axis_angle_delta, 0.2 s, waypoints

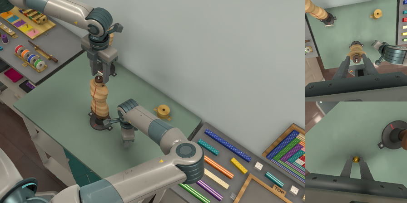R 545 -158 24, 0 0 -100, 70 72 0, 25. L 568 9 327, 0 0 -100, 1 -100 0, 47. Base. Camera 51 -503 1199, 52 27 -81, 60 -79 13

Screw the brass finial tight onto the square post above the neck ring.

right position: 0.0 0.3 5.3; rotation: -0.58 -0.62 -0.52 0.1; gripper: 1.9
left position: 3.0 2.7 0.6; rotation: 0.70 -0.20 0.68 0.2
base: -0.1 0.0 0.0
